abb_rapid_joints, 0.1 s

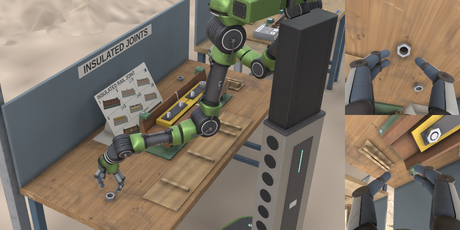R joints 0 20 94 -40 -101 -85, 633 -286 251, 31 0 -95, 17 98 5, 49, tips 0 -34 146, 12 33 147, -12 32 146. L joints 69 4 84 26 -57 137, 286 643 64, 0 0 -100, 83 57 0, 54, tips 0 36 145, 12 -34 147, -12 -35 147. Torso joints 768. Base. Camera -1096 1421 1415, 66 -53 -54, -63 -78 0
T_ROB_R: MoveAbsJ [-0.4,20.1,93.6,-40.4,-101.0,-85.4], vmax, fine, tool0;
T_ROB_R: g_MoveTo 49.4;
T_ROB_R: Set_thumb [0.0,-34.0,145.7];
T_ROB_R: Set_index [11.5,32.7,146.6];
T_ROB_R: Set_middle [-11.5,32.3,146.2];
T_ROB_L: MoveAbsJ [69.1,4.5,84.2,26.2,-56.9,137.2], vmax, fine, tool0;
T_ROB_L: g_MoveTo 53.6;
T_ROB_L: Set_thumb [0.0,36.0,145.3];
T_ROB_L: Set_index [11.5,-34.5,146.9];
T_ROB_L: Set_middle [-11.5,-34.9,146.7];
Set_torso [768.2];
Set_base [0.0,0.0,0.0];

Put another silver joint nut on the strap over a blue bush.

T_ROB_R: g_MoveTo 49.8;
T_ROB_R: Set_thumb [0.0,-33.8,145.5];
T_ROB_R: Set_index [11.5,32.3,146.5];
T_ROB_R: Set_middle [-11.5,32.6,146.2];
T_ROB_L: MoveAbsJ [69.2,4.7,82.0,26.3,-55.0,136.3], vmax, fine, tool0;
T_ROB_L: g_MoveTo 53.8;
T_ROB_L: Set_thumb [0.0,36.3,145.3];
T_ROB_L: Set_index [11.5,-34.8,146.5];
T_ROB_L: Set_middle [-11.5,-34.6,146.1];
Set_base [-0.1,0.0,0.0];
